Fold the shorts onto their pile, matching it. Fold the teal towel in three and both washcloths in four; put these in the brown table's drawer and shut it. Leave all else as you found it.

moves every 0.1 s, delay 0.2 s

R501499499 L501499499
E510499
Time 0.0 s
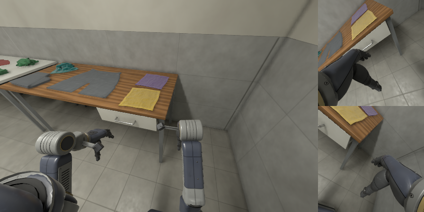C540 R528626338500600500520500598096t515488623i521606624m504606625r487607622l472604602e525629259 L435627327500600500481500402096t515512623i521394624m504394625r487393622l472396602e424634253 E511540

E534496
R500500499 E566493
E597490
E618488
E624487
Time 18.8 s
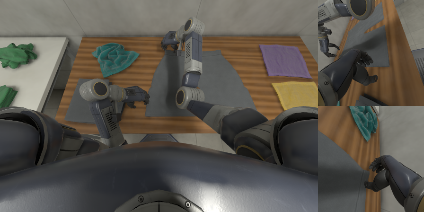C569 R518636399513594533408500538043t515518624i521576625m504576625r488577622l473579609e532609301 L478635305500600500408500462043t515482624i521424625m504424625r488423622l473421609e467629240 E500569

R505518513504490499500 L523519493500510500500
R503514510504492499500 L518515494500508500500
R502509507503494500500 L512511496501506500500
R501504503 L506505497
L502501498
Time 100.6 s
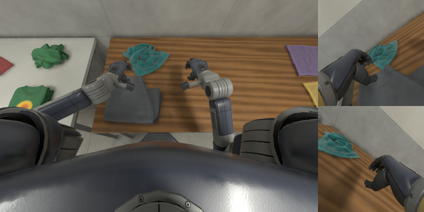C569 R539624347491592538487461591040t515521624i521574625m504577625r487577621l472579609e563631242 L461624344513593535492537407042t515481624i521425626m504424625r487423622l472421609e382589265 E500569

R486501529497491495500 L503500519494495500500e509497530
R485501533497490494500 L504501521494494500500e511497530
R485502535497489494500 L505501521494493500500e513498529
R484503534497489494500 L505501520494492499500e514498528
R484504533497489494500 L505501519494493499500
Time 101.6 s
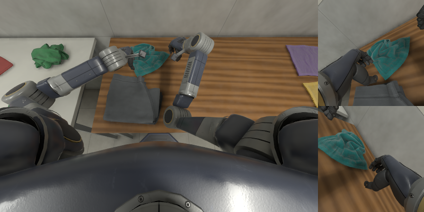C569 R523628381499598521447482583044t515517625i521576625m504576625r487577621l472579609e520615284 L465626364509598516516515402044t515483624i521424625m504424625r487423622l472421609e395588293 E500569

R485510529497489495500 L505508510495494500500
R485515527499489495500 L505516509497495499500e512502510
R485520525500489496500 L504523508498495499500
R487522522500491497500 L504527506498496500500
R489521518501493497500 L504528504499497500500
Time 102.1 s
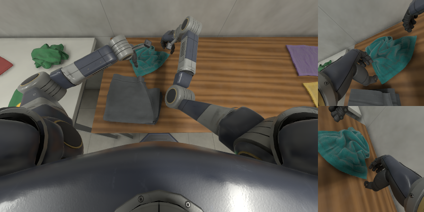C569 R514634398506599515429494570044t515517625i521576625m504576625r487577621l472579609e522604300 L467631371509599507528504404044t515483624i521424625m504424625r487423622l472421609e402588301 E500569

R492518513501494498500 L504523502500497500500
R494513509501495499500 L503516501500498500500e506505501
R497506504 L502508499e503500502
L500502499500500500500
R500500498 L500499499
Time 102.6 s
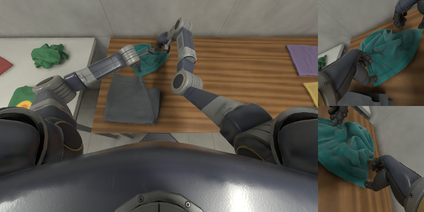C569 R509645408510598516419498559044t515517625i521576625m504576625r487577621l472579609e528595309 L469645373509599505534501406044t515483624i521424625m504424625r487423622l472421609e407594301 E500569

R500500498500500500500
hold
hold
hold
hold
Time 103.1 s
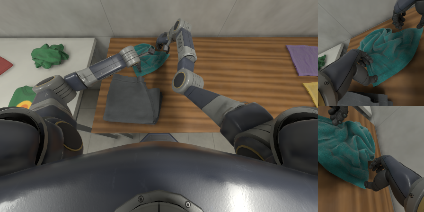C569 R508646408510598517419498558044t515517625i521576625m504576625r487577621l472579609e528595310 L469646374509599504534501406044t515483624i521424625m504424625r487423622l472421609e407594301 E500569

R500501498 L501501499
R499504498 L501504499
R499508498 L501508499
R499510498 L500510499
R499510498 L501510499500499500500
R498508498 L501510499
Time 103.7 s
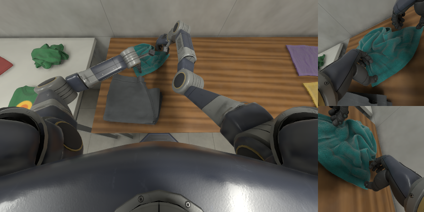C569 R508648408510598516419498559044t515517625i521576625m504576625r487577621l472579609e528595310 L469648374509599504534501406044t515483624i521424625m504424625r487423622l472421609e408595301 E500569

R498507498 L501507499
R499504498 L500504499
L500502499
hold
hold
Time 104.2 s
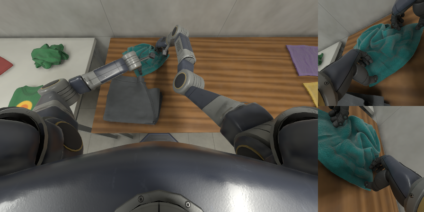C569 R507652408510598517419498559044t514517625i521576625m504576625r487577621l472579609e529596310 L469652374509599505535501406044t515483624i521424625m504424625r487423622l472421609e409597300 E500569

hold
Rt501500499
R501501499 L500501499
R501503499 L500503499
R501503498t501500500i500500501 L500504499
hold
Ri500499501
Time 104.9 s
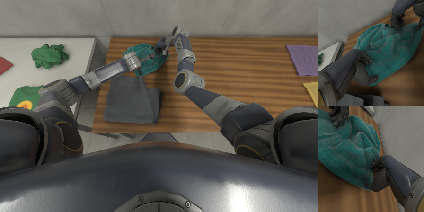C569 R507653408510598517419498559044t514517624i521576625m504576625r487577621l472579609e529596310 L469653374509599505535501406044t515483624i521424625m504424625r487423622l472421609e409597300 E500569

R500503499t502500501
hold
Rt502500501i501500500 Lt500499501
Rt501505500i500493499m500495500r500495500l500494500 Lt500495500i500505500m500505500r500505500l500505500
hold
Rt500506500m500495500r500495500l501494500 Lt500494500r500505500l500505500
Ri500495500m500495500r500495500l501494500 Li500505500m500504500r500506500l501505500
Rt501505500i500496500m500495500r500495500l500495500 L501503499m500504501l501505500
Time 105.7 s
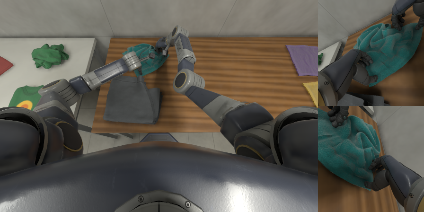C569 R507653408510598517419498559039t514519625i521572625m504573625r487573621l472574609e529596311 L469653374509599505535501406040t515482624i521427625m504427625r487427622l472425609e409597301 E500569

Rt501505500i500496500m500495500r500495500l500495500 Lt500495500i500505500m500504501r500506500l500505500
Rt501506500i500495500m500495500r500495500l500495500 Lt500494499i500505500m500504500r500506500l500505500
Rt501506500m500495500r500495500l500495500 Lt500493499i500505500m500505500r500506500l500505500
Rt501507500i500495500m500495500r500495500l500495500 Lt500494500i500505500m500505500r500506500l500505500
Rt501507500i500495500m500495500r500495500l500495500 Li500505500r500506500l500505500
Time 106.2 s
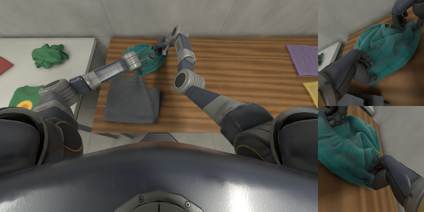C569 R507653408510598517419498559028t514523625i521566625m504566625r487566621l472567609e529596311 L469653374509599505535501406030t515478625i521433625m504432625r487434622l472432609e409597301 E500569

Rt501507500i500495500m500495500r500495500l500495500 Lt500496500i500505500m500504500r500506500l500505500
Rt501507500i500495500m500495500r500495500l500495500 Lt500494500i500505500m500504501r500506499l500505500
Rt501507500i500494500m500495500r500495500l500495500 Lt500493500i500505500m500504501r500506499l500505500
Rt501507500i500494500m500495500r500495500l500495500 Li500505500m500504501r500506500l500505500
Rt501508499i500493499m500494499r500495500l500495500 Lt499493500i500506500m500505500r500505500l500505500
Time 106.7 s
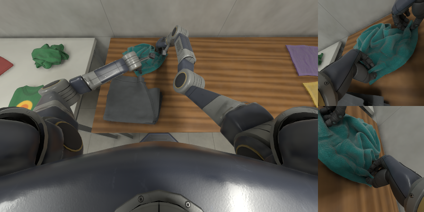C569 R507653408510598517419498559013t514531625i521560626m504558625r487558622l472559609e529596311 L469653374509599505535501406018t516473625i521441626m504439625r487443622l472440609e409597301 E500569

Rt501504499i500497499m500494500r500495500l500495500 Lt499492499i500506500m500505500r500505500l500505500
Rm500494500r500495500l501495500 Lt499496499i500507499m500505500r500505500l500505500
Rm500493499r500495500 Li500508498m500506500l501505500
Rt502512497i500493498m500497498 Lt500488497m500503499
Rt504524492i500487496m500495496l500499500 Lt501476492i499511495m500504497
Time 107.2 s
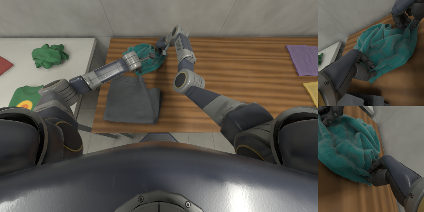C569 R507653408509598517419498559007t513533626i521558626m504552627r487551622l472551609e529596311 L469653374509599505535501406008t516469626i521447626m504444626r487450622l472447609e409597301 E500569

Rt505535485i499482492m501492494 Lt503464485i498516492m500507495
Rt506536483i499482492m501490494 Lt503464483i497518491
hold
Lt503466484
hold
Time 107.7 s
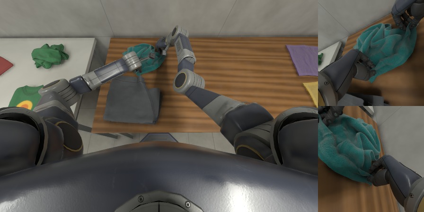C569 R507653408509598517419498559003t512536625i521554625m504554626r487548622l472549609e529596310 L469653374509599505535501406003t516464625i521448626m503446625r487452622l473451609e409597301 E500569

Rt505534484 Lm501508496
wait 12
R503496496499502501500 L501495499500501500500
R505487495499504502500 L501487500501502500500e496492503
R508477496500506504500 L501477502502503501500
R510470495500508505500 L501469502503504502500
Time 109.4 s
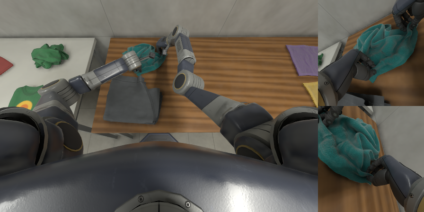C569 R508651407509598516420497561001t514538624i525553625m503555627r487549622l472549609e529596309 L469651374509599505534501406002t518464624i524448626m503446625r487453622l473451609e409597300 E500569

R511467494500508505500e491501495 L502467502503505502500
R512468493500508505500e491499496 L502468503503505501500
R511468494501509505500 L502469504504504501500
R512469494502509505500 L503469505505504502500e497485506
R513469493504509505500 L503469505507505502500e496485505
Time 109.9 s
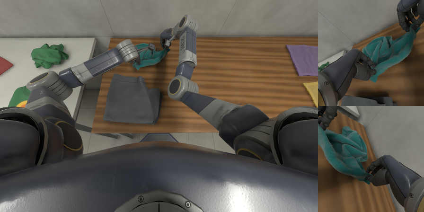C569 R513635405502599516431490572001t514538624i525553625m503555627r487549622l472549609e524599305 L469635376507599509526507404002t518464624i524447626m503446625r487453622l473451609e406590303 E500569

R512469492506510506500 L503469504508505502500e495488503
R512470492506511506500 L503469504509505501500e496490502
R512470492507510506500 L503469505509505501500e496490501
R513470492507510505500 L503470506509504501500e497489502
R514471492507511505500 L504471507509504502500
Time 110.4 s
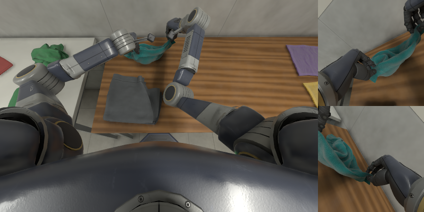C569 R519618402495597526448476582001t514538624i525553625m503555627r487549623l472549609e520602300 L471618380506597523517522404002t518463624i524447626m503446625r487453622l473451609e403583305 E500569

R513471492507510506500 L505470507509505502500
R513470491507510506500 L506470507509505501500
R514470491507511506500 L505471508509505501500e498490502
R514471491507511506500 L505470509510505501500e499487503
R514471491507510506500m502486493 L505470509510505502500
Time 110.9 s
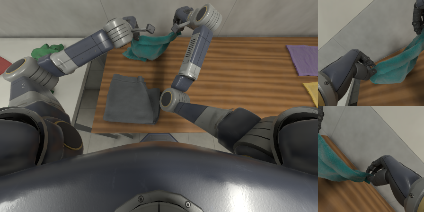C569 R526601398492591540468459586001t513538624i525553625m503556627r487549623l472549609e516604296 L473601385506592539508538408002t519463624i524446626m503446625r487453622l473451609e402578306 E500569

R514472490507510505500e492496497 L506472509509505502500
R514474491506509505500 L506475508508504501500
R512478492505508504500 L504477507507503501500
R509483494504506503500 L503483506506503501500
R507487495504505503500 L503488504504502500500
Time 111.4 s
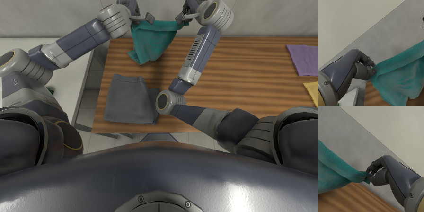C569 R533586394491584553489446584001t513539624i525553625m504556628r487550623l472549609e512603293 L476586391507585553499553415001t519462624i524446627m503446625r487453622l473451609e401572307 E500569

R504492497 L502493502502501500500
L501497500i495522490
hold
hold
hold
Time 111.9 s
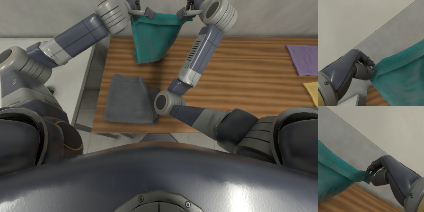C569 R535581393492582557496443582001t513539624i526553625m504557628r487550623l472549609e511603292 L477581393508582557496557418001t518462624i523445627m503446625r487453622l473451609e402571308 E500569

Li497523490
R501498499 L500498498e499495500
R501494499e499493501 L500494499e500492500
R501489498e499489501 L500489499m501509496e501490500
R501485498e501485500 L501485498e501486500
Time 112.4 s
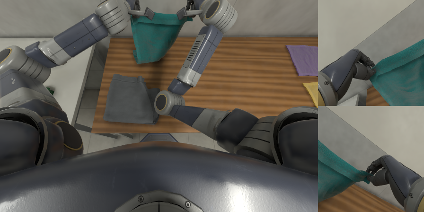C569 R535581393492582557496443582001t513539624i526553625m504556628r487550623l472549609e511603292 L477581393508582557496557418001t518462624i522445627m503447625r487453622l473451609e401570308 E500569

R502481498e501481500 L501481498e501481500
R502478499e501478502 L501477499t501467484e501479501
R501474499e500476504 L501474499i497523490e501477501
R501475499e500476503 L500475499e501477501
R501477498e500478502 L500477499e501479501
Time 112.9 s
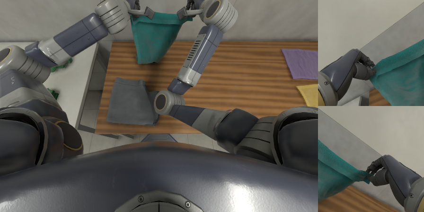C569 R535581393492582557496443582001t513539624i526553625m504556628r487550623l472549609e511604292 L477580393509582557496557418001t518462624i522445627m503447625r487453622l473451609e401571308 E500569

R501480498e501480501 L500479499i497524490e501481500
R501478499e501479501 L501478499e501480501
R501478499e501478501 L501478498m502509496e501479501
R501480498e501479500 L500479498e500479500
R501480498e501479500 L500479499e500479500
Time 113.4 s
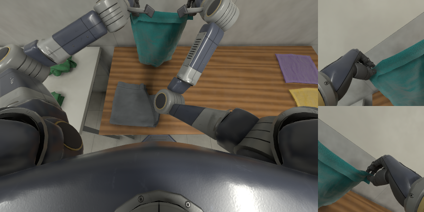C569 R535579393492582557496443582001t513539624i526553625m504556628r487550623l472549609e511603293 L477580393508582557496557418001t518463625i522446627m503447625r487453622l473451609e401570308 E500569

R501478499e500478501 L501478499e501479501
R501477499e500478502 L501478498e501479501
R501479499e501480501 L501479498e500480500
R501479498e501480501 L500479499e501480500
R501479498e500479501 L500479499e501480501
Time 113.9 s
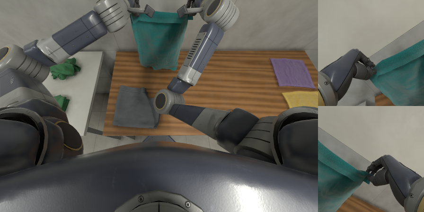C569 R535580393492582557496443582001t513539624i526553625m504556628r487550623l472549609e510603293 L477580393508582557496557418001t518463625i523446627m505447625r487453622l473451609e401570308 E500569

R501480498e500480501 L501480499e501481500
R501480499e501480501 L501480498e501481501
R501480499e501480501 L501480498e501481500
R501479498e501480501 L500479499e500480500
R501480498e501480501 L500479499e501480500
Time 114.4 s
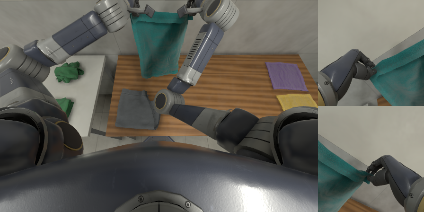C569 R535580393492582557496443582001t513539624i526553625m504556628r487550623l472549609e510603293 L477580393508582557496557418001t518463625i523446627m505447625r487453622l473451609e401570308 E500569

R501479499e500479501 L501479498e501480501
R501480499e500479501 L501480498e501480501
R502480498e501480501 L501480499e501481500
R502482498e501481500 L501482499e501482500
R501486498e502484498 L501486498e500484500
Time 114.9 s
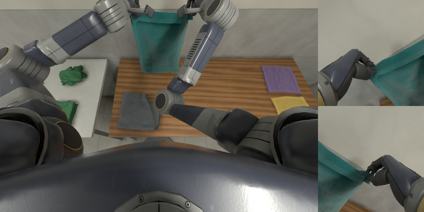C569 R535580393492582557496443582001t513539624i526553625m504556628r487550623l472549609e510603293 L477580393508582557496557418001t518463625i523446627m505447625r487453622l473451609e401570308 E500569

R501491498e501490499 L501491498e500489500
Re501495501
R501498499 L500498499
hold
hold
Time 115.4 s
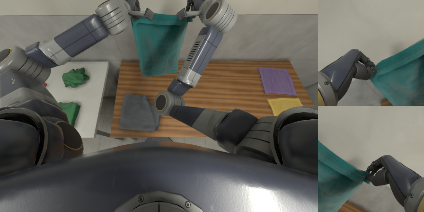C569 R535582393492582557496443582001t513539624i526553625m504556628r487550623l472549609e511603292 L477582393508582557496557418001t518463625i523446627m505447625r487453622l473451609e401570308 E500569

hold
L501498498
hold
hold
hold
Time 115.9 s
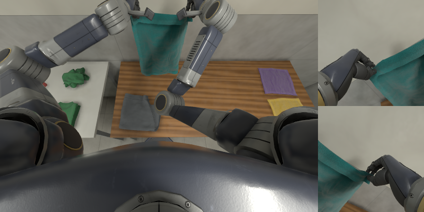C569 R535581393492582557496443582001t513539624i526553625m504556628r487550623l472549609e511603292 L476581393508582557496557418001t518463625i523446627m505447625r487453622l473451609e401570307 E500569

hold
hold
hold
hold
hold
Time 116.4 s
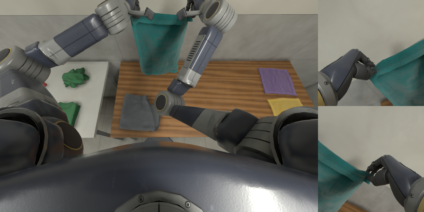C569 R535581393492582557496443582001t513539624i526553625m504556628r487550623l472549609e511603292 L477581393508582557496557418001t518463625i523446627m505447625r487453622l473451609e401570307 E500569

hold
hold
hold
hold
hold
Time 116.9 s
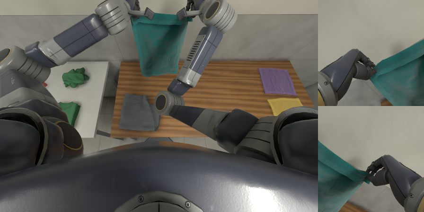C569 R535581393492582557496443582001t513539624i526553625m504556628r487550623l472549609e511603292 L477581393508582557496557418001t518463625i523446627m505447625r487453622l473451609e401570307 E500569

hold
hold
hold
hold
hold
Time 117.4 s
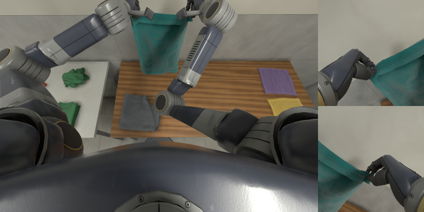C569 R535581393492582557496443582001t513539624i526553625m504556628r487550623l472549609e511603292 L476581393508582557496557418001t518463625i523446627m505447625r487453622l473451609e401570307 E500569

hold
hold
hold
hold
hold
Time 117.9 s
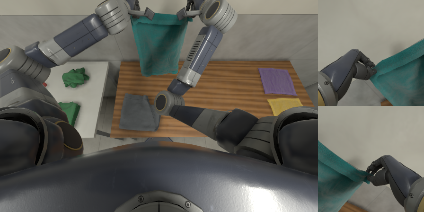C569 R535581393492582557496443582001t513539624i526553625m504556628r487550623l472549609e511603292 L477581393508582557496557418001t518463625i523446627m505447625r487453622l473451609e401570307 E500569

hold
hold
hold
hold
hold
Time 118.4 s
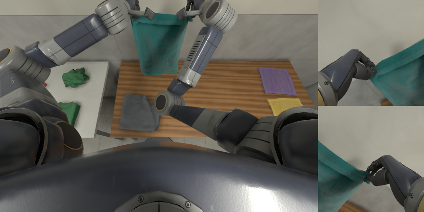C569 R535581393492582557496443582001t513539624i526553625m504556628r487550623l472549609e511603292 L477581393508582557496557418001t518463625i523446627m505447625r487453622l473451609e401570307 E500569

hold
hold
hold
hold
hold
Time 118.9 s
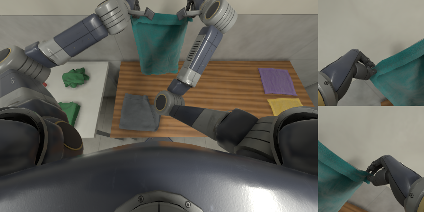C569 R535581393492582557496443582001t513539624i526553625m504556628r487550623l472549609e511603292 L477581393508582557496557418001t518463625i523446627m505447625r487453622l473451609e401570307 E500569

hold
hold
hold
hold
hold
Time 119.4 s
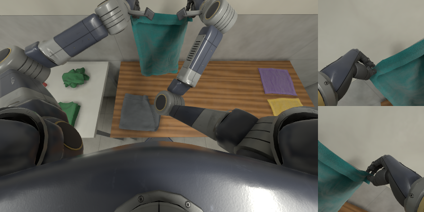C569 R535581393492582557496443582001t513539624i526553625m504556628r487550623l472549609e511603292 L477581393508582557496557418001t518463625i523446627m505447625r487453622l473451609e401570307 E500569

B500499500
B499494500
B497487500
B495480500
B494474500
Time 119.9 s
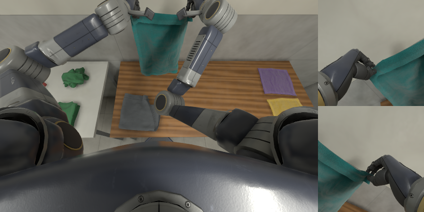C569 R535581393492582557496443582001t513539624i526553625m504556628r487550623l472549609e511603292 L477582393509582557496557418001t518463625i523446627m505447625r487453622l473451609e402570307 E500569

B493467500
B491461500
B490456500
B489451500
B488447500
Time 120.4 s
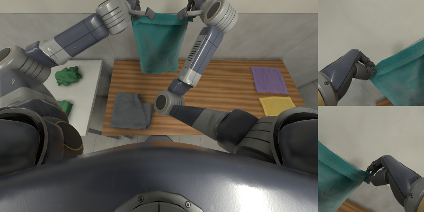C569 R536581393492582557496443582001t513539624i526553625m504556628r487550623l472549609e509603292 L477581393509582557496557418001t518463625i523446627m505447625r487453622l473451609e400570308 E500569

B487443500
B486439500
B485436500
B485434500
B485433500
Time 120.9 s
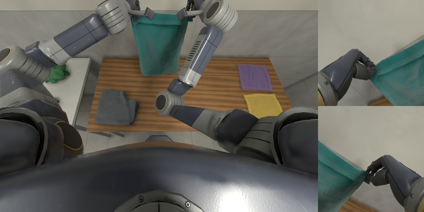C569 R536581393492582557496443582001t513539624i526553625m504556628r487550623l472549609e508603293 L477581393509582557496557418001t518463625i523446627m505447625r487453622l473451609e398570308 E500569

B485432500
B484433500
B484434500
B485435500
B486437500
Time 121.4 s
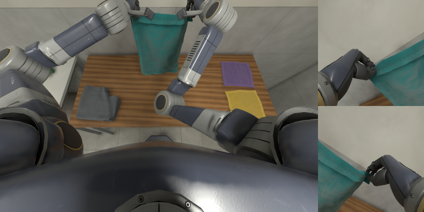C569 R535581393492582557496443582001t513539624i526553625m504556628r487550623l472549609e507603293 L476581393508582557496557418001t518463625i523446627m505447625r487453622l473451609e397570308 E500569

B487440500
B487443500
B488447500
B489453500
B490458500
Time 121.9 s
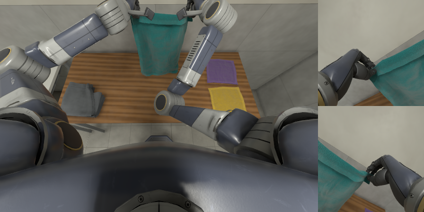C569 R535581393492582557496443582001t513539624i526553625m504556628r487550623l472549609e507603293 L476581393508582557496557418001t518463625i523446627m505447625r487453622l473451609e398570308 E500569

B492463500
B493469500
B494476500
B496483500
B498489500
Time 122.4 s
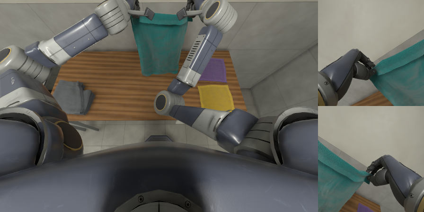C569 R535581393491582557496443582001t513539624i526553625m504556628r487550623l472549609e508603293 L476581393508582557496557418001t518463625i523446627m505447625r487453622l473451609e399570308 E500569

hold
hold
hold
hold
hold
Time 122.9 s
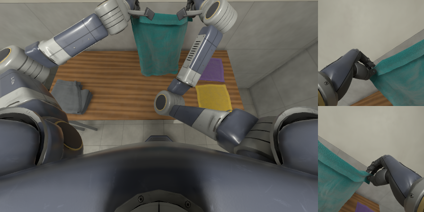C569 R535581393492582557496443582001t513539624i526553625m504556628r487550623l472549609e510603292 L476581393508582557496557418001t518463625i523446627m505447625r487453622l473451609e401570307 E500569

hold
hold
hold
hold
hold
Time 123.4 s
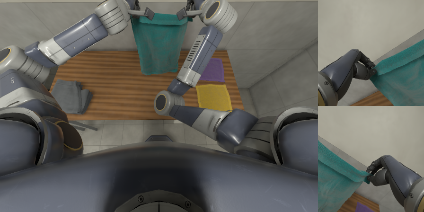C569 R535581393492582557496443582001t513539624i526553625m504556628r487550623l472549609e510603292 L476581393508582557496557418001t518463625i523446627m505447625r487453622l473451609e401570307 E500569

hold
hold
R501502498e500503501 L501502498e501503501
R501510498e500510501 L501509498e501511501
R501518499e501518501 L501517499e501518501
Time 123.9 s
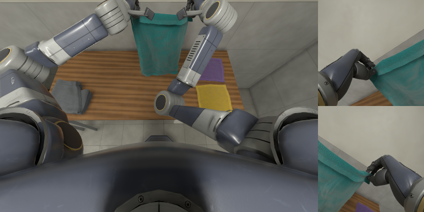C569 R535581393492582557496443582001t513539624i526553625m504556628r487550623l472549609e511603292 L477581393508582557496557418001t518463625i523446627m505447625r487453622l473451609e401570307 E500569

R501523499e502522500 L501523499e501523500
R501525499e502523499 L501525499e501525500
R501522498e501521500 L501522498e501523500
R501518498e500519502 L501518498e500519501
R501511498e499514505 L501512498e500514501
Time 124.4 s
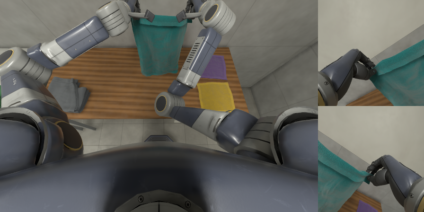C569 R535583393492582557496443582001t513539624i526553625m504556628r487550623l472549609e511603291 L477583393508582557496557418001t518463625i523446627m505447625r487453622l473451609e401570307 E500569

R501504498
hold
hold
hold
hold
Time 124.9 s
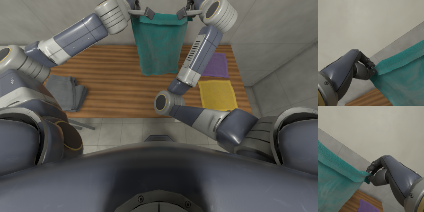C569 R535581393492582557496443582001t513539624i526553625m504557628r487550623l472549609e511603292 L477581393508582557496557418001t518463625i523446627m505447625r487453622l473451609e401569307 E500569

hold
hold
hold
L500499498
R501500494 L499499494
